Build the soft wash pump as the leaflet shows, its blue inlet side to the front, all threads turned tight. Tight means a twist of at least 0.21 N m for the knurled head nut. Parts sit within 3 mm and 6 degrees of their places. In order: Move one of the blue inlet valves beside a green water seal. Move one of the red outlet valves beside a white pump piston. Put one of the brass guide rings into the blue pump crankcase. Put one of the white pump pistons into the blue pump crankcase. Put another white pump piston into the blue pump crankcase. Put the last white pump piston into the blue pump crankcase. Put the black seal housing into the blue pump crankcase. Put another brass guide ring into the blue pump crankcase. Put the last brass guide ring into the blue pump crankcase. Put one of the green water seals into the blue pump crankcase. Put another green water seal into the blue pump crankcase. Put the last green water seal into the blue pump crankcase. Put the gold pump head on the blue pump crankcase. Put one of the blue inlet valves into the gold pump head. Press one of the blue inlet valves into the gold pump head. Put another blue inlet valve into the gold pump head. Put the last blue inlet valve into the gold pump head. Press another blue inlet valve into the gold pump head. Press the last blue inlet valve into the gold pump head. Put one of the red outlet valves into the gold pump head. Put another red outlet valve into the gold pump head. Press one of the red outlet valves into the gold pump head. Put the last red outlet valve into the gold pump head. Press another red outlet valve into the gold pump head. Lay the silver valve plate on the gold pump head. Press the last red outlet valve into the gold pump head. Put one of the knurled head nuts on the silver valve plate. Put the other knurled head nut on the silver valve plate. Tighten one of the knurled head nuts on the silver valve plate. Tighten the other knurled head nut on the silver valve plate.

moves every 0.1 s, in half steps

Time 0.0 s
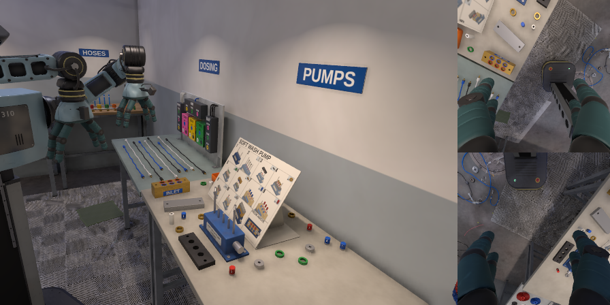C519 R401567430500600501549500587112t519434631i519566631m481566631r481434631e344527378 L419561496500600499450499414111t519566631i519434631m481434631r481566631e379530559

R494502499 L496502500
R496500498 L497500501
R496492498e497478510 L497492501e495472493
R496480498e497466510 L497480501e495460493
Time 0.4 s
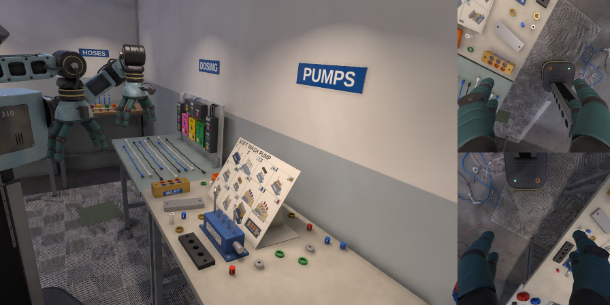C519 R401567430499600500549500587112t519434631i519566631m481566631r481434631e344526378 L419560496500600499450499414111t519566631i519434631m481434631r481566631e379529559

R496466498e498452508 L496466503e495446493
R496454498e497442510 L495454502e495434493
R496442498e498436512 L495442502e493424492
R496436498e498432512 L496438500e492422489
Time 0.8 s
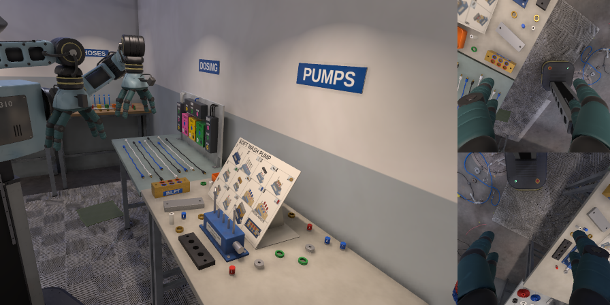C519 R401558430499600500549500587112t519434631i519566631m481566631r481434631e344519378 L419551496500600499450499414111t519566631i519434631m481434631r481566631e379522559

R496438500e498432512 L497438501e492422489
R496442500e498434512 L497442501e494424490
R496448498e497436510 L497448501e495428493
R496448498e497436510 L497450501e495430493
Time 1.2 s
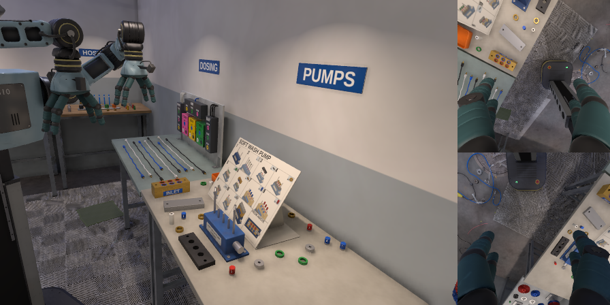C519 R401548430500600500549500587112t519434631i519566631m481566631r481434631e344510379 L419541496500600499450499414111t519566631i519434631m481434631r481566631e378512558

R496452498e498438508 L497452501e495432493
R496450498e499438511 L495450502e495430493
R496450498e499438511 L495450502e495430493
R496448498e499436511 L495448502e495428493
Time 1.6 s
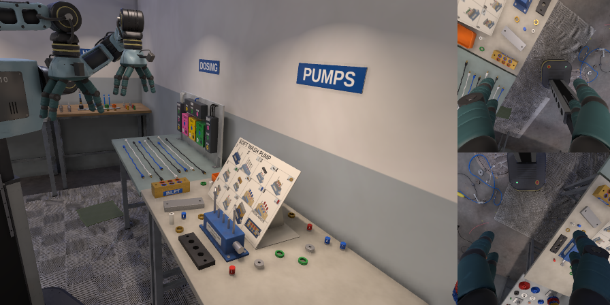C519 R401540430499600500549500587112t519434631i519566631m481566631r481434631e344501379 L419533496500600499450499414111t519566631i519434631m481434631r481566631e379504558

R496446500e499434511 L497448501e495426493
R496446500e497432510 L497448501e495426493
R496448498e497434510 L497448501e495426493
R496448498e497434510 L496446500e495428493
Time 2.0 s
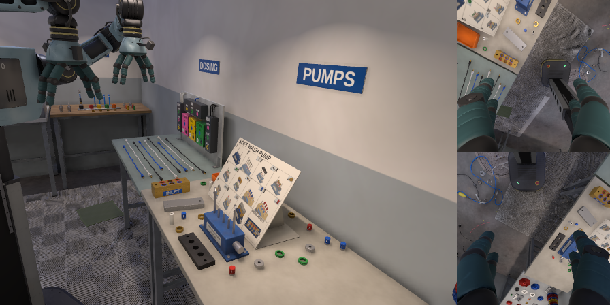C519 R401530430500600500549500587112t519434631i519566631m481566631r481434631e344492379 L419524496500600499450499414111t519566631i519434631m481434631r481566631e379495558

R496446498e497434510 L496446500e495428493
R496446498e497434510 L496446500e495426493
R496446498e499434511 L496446503e495426493
R496448500e497434510 L496448503e495426493
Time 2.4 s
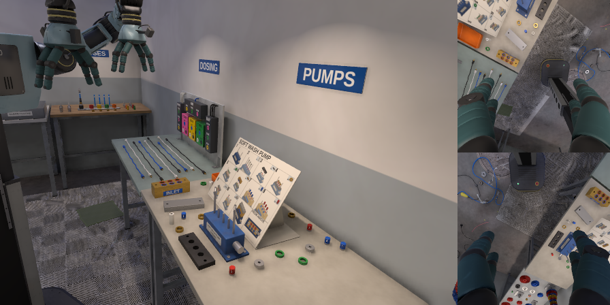C519 R401521430500600500549500587112t519434631i519566631m481566631r481434631e344483379 L419514496500600499450499414111t519566631i519434631m481434631r481566631e379485558

R496454500e498436508 L496454503e497430494
R496464500e499442506 L496466500e496438495
R496478498e499458506 L496478500
hold
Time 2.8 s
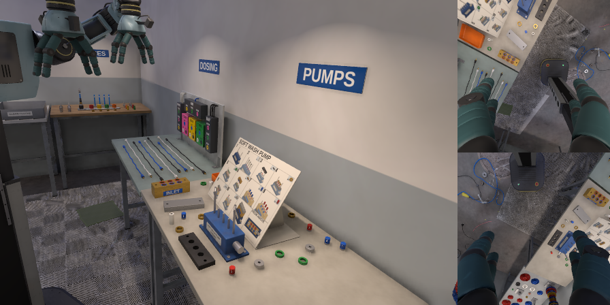C519 R401515430500600500549500587112t519434631i519566631m481566631r481434631e344475378 L419508496500600499450499414111t519566631i519434631m481434631r481566631e379478559

hold
hold
hold
R495498497t500504500i500496500m500496500r500504500 L496500503t500495500i500505500m500505500r500495500
Rt500512500i500488500m500488500r500512500 Lt500488500i500512500m500512500r500488500
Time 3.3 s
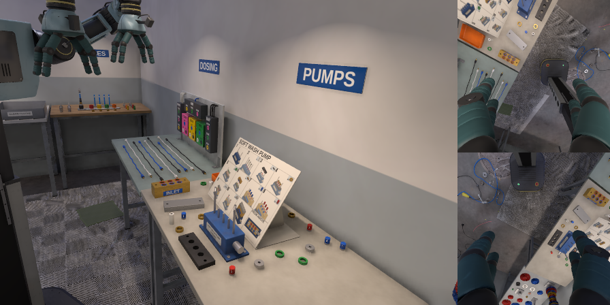C519 R401515430500600500549500587111t519436631i519564631m481564631r481436631e344474378 L419508496500600499450499414111t519563631i519436631m481436631r481564631e379477559

Lt500488500i500512500m500512500r500488500
Rt500511500i500489500m500489500r500511500 Lt500489500i500511500m500511500r500489500
Rt500511499i500490499m500490499r500510499 Lt500489500i500511500m500511500r500489500
Rt500511500i500489500m500489500r500511500 Lt500489500i500511500m500511500r500489500
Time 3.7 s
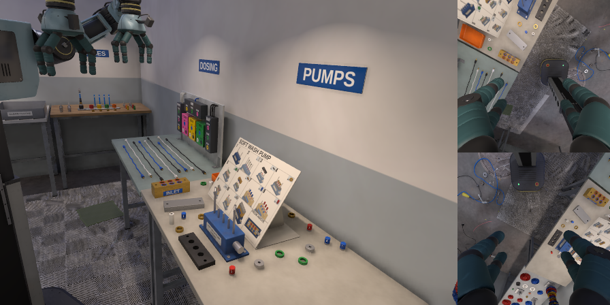C519 R401515430500600500549500587082t519452631i519550631m481550631r481450631e344474378 L419508496500600499450499414082t519548631i519450631m481450631r481550631e379477559

Rt500511500i500489500m500489500r500511500 Lt500489500i500511500m500511500r500489500
Rt500512500i500488500m500488500r500512500 Lt500489500i500511500m500511500r500489500
Rt500512500i500489500m500489500r500511500 Lt500489500i500511500m500511500r500489500
Rt500512500i500489500m500489500r500511500 Lt500489500i500511500m500511500r500489500
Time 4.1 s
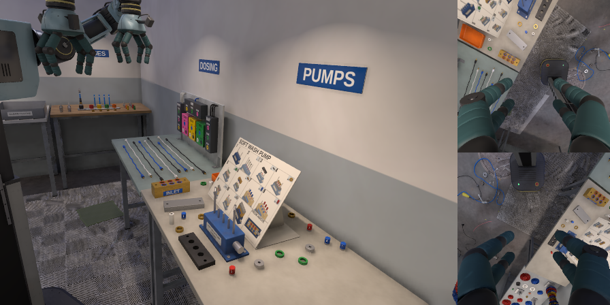C519 R401515430500600500549500587055t519466631i519537631m481537631r481463631e344474378 L419508496500600499450499414056t519535631i519463631m481463631r481537632e379477559

R492502498t500505500i500488500m500488500r500512500 L493502501t500495500i500512500m500512500r500488500
Rt500505500i500495500m500495500r500505500 L492502502t500495500i500505500m500505500r500495500
Rt500503500i500495500m500495500r500505500 Lt500496500i500505500m500505500r500495500
Rt500506499i500493499m500493499r500507499 Lt500494498i500508498m500508498r500492498
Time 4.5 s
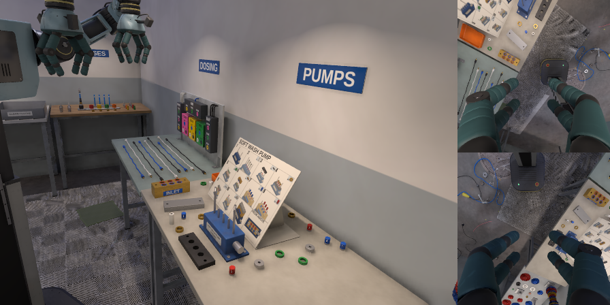C519 R400515430500600500549500587041t519472631i519530631m481530631r481470631e344474378 L419508496500600499450499414041t519528631i519470632m481470632r481529632e379477559

Rt500502500i500497500m500497500r500503500 Lt500498500i500503500m500503500r500497500
Li500501500m500501500r500499500
Ri500501500m500501500r500499500
Rt500499500
R503504495500502496500
R519508490502504488500
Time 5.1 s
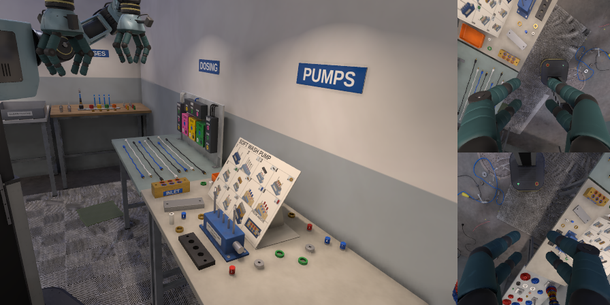C519 R401515429501600500550499587038t519473631i519527631m481527631r481473631e344474378 L419508497500600499450499414038t519527631i519473631m481473631r481527631e379477559

R539512482503508477500
R563516475506512463500
R584514466507514449500e492510473
R604510458509514437500e489516465
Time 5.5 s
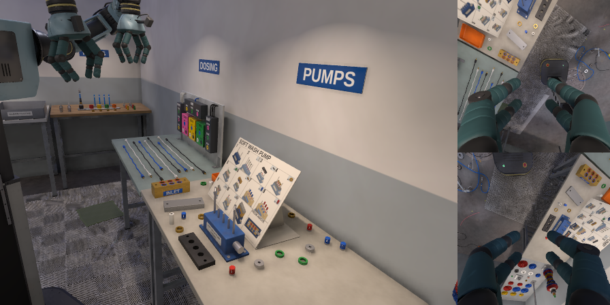C519 R412517426521598503554486583038t519473631i519527631m481527631r481473631e343476374 L419508497500600499450499414038t519527631i519473631m481473631r481527631e379477559

R619498450511514424500e485522456
R627484445514510414500e480524448
R626466447517502405500e475530441
R614446452518490398500e470540434
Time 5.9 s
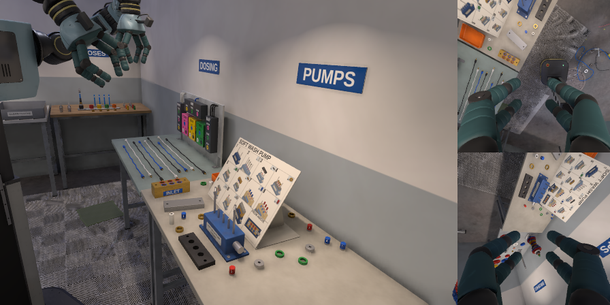C519 R435514417563577508544456578038t519473631i519527631m481527631r481473631e341481366 L419508496500600499450499414038t519527631i519473631m481473631r481527631e379478559

R590432467518478394500e464546431
R554420484516462393500e456548429
R511420501511448395500e447550429
R468424510505436401500e439550431
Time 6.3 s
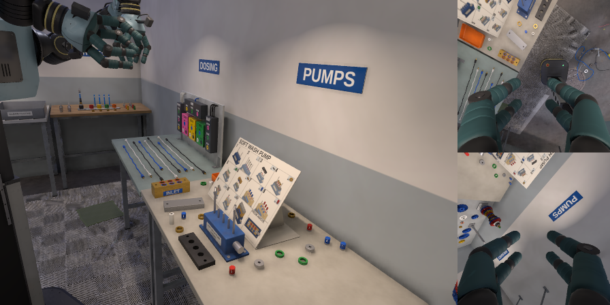C519 R445500415591528529494437578038t519473631i519527631m481527631r481473631e335491354 L419508496500600499450499414038t519527631i519473631m481473631r481527631e379478559

R431438506495432411500e431548434
R404462492486430424500
R388500476472432442500e416524446
R378546462457434461500e412516453
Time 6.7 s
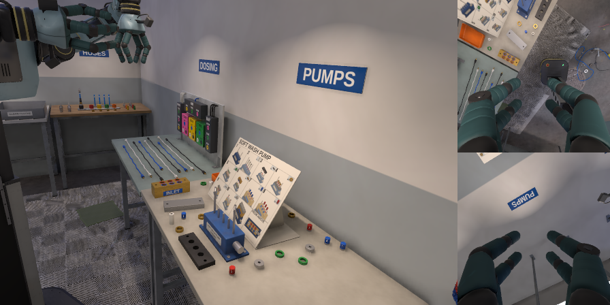C519 R431492414579496561443457570038t519473631i519527631m481527631r481473631e323501343 L419508496500600499450499414038t519527631i519473631m481473631r481527631e379478559

R369602448441438482500e406510459
R367652431427444504500e405508465
R367686406419454525500e410510473
R365708378414466542500e414510479
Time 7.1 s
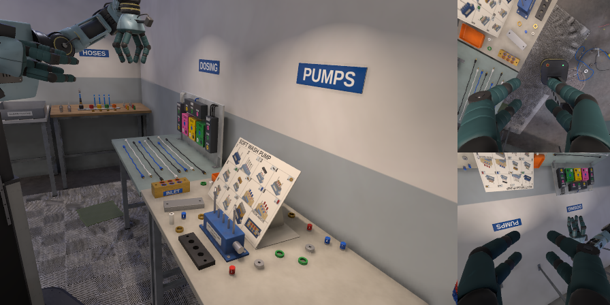C519 R409516403557525579423482561038t519473631i519527631m481527631r481473631e307506336 L419508496500600499450499414038t519527631i519473631m481473631r481527631e379478559

R365716349409480556500e415510484 L496504503
R362708324409494565500e417504490
R359686309411506568500e424502493
R358656304416516568500e429500496
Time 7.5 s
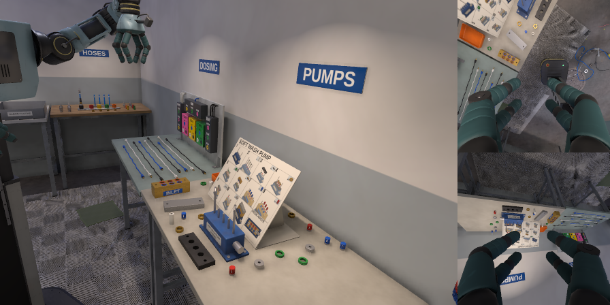C519 R387549375537575556426487566038t519473631i519527631m481527631r481473631e292509334 L419508496500600499450499414038t519527631i519473631m481473631r481527631e379478559

R358626308421524567500e437500503 Le496480491
R363596323429528562500
R374568345438528553500
R390546371447526544500
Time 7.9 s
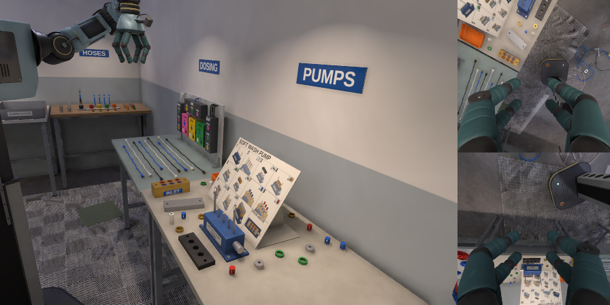C519 R365565346514597519440493580038t519473631i519527631m481527631r481473631e282510335 L418508496500600499450499414038t519527631i519473631m481473631r481527631e379478559

R409528399458524536500
R432516427468518526500
R457508457480512516500
R477506479488506510500
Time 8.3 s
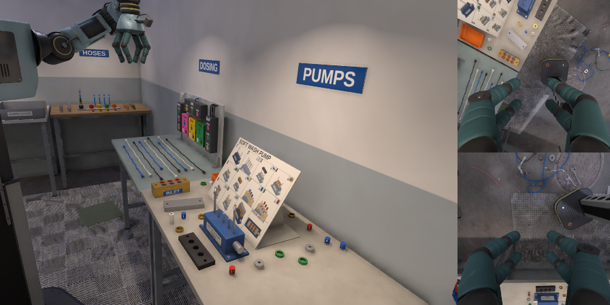C519 R354568334501600502449499586038t519473631i519527631m481527631r481473631e277510335 L418508496500600499450499414038t519527631i519473631m481473631r481527631e379478559

hold
R496502498
hold
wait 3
R501502503
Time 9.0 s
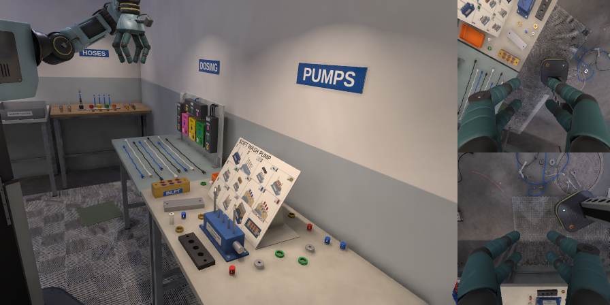C519 R353568333500600500449500586038t519473631i519527631m481527631r481473631e277510335 L418508496500600499450500414038t519527631i519473631m481473631r481527631e379478559

hold
hold
hold
hold
R499502502 L498504504500498500500
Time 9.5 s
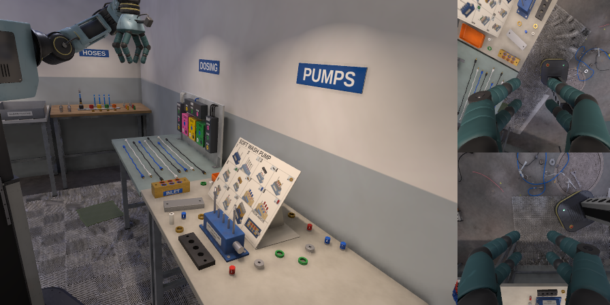C519 R354568333500600500449500586038t519473631i519527631m481527631r481473631e277510335 L418508496500600499450500414038t519527631i519473631m481473631r481527631e379478559

L501508507497490501500
L507516513495478502500
L515528519489464503500e493510510
L521540525486448506500e494522515
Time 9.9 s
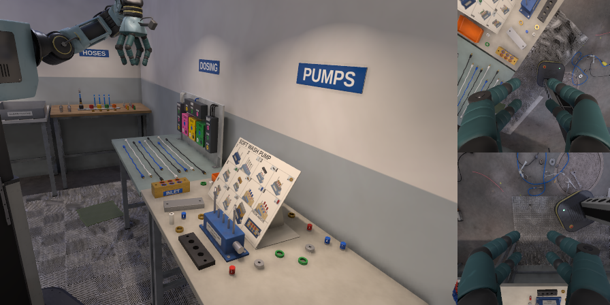C519 R354568333500600500449500586038t519473631i519527631m481527631r481473631e278510335 L420510497499600495462495408038t519527631i519473631m481473631r481527631e379480560

L525554525483434511500
L528568520481424515500
L528582508480416521500e511558513
L525594491481410526500e520570509
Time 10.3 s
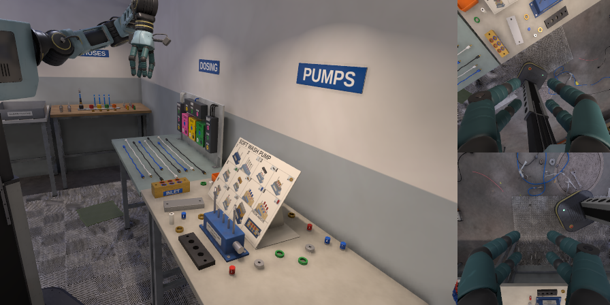C519 R354568334500600500449500586038t519473631i519527631m481527631r481473631e278509335 L425521499494598482505483402038t519527631i519473631m481473631r481527631e379490564

L520604470486408531500e535580498
L513612446490410536500e550586488
L504612420495414538500e563596470
L494608397501418537500e576598455
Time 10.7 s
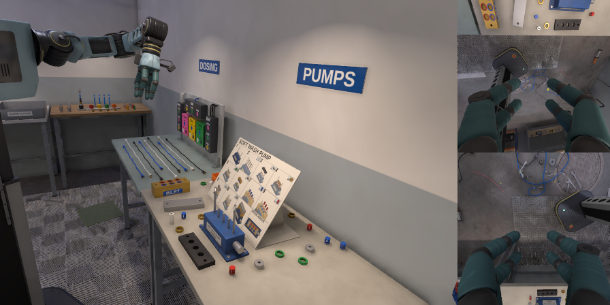C519 R354568334500600500449500586038t519473631i519527631m481527631r481473631e278509335 L428538490486595472556484419038t519527631i519473631m481473631r481527631e385502563

Re501500498 L486602382509424534500e580588439
L477592374516428529500e583556426
L469582372524434524500e583520417
R498502499 L466572382530438516500e578496413
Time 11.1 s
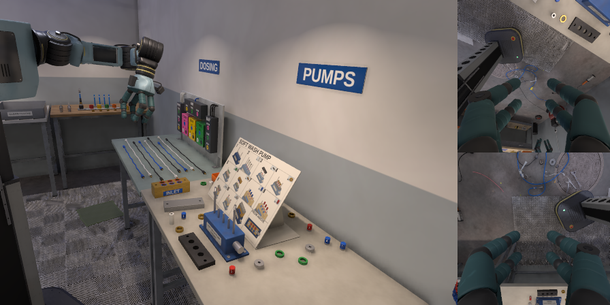C519 R354568334499600500449500586038t519473631i519527631m481527631r481473631e277510335 L425554469480594473585503448038t519527631i519473631m481473631r481527631e398514553

L466564398533442506500e571478409
L471558419535446498500e562464413
L478550439532450490500e551454421
Re504496497 L488544459531454485500e539448430
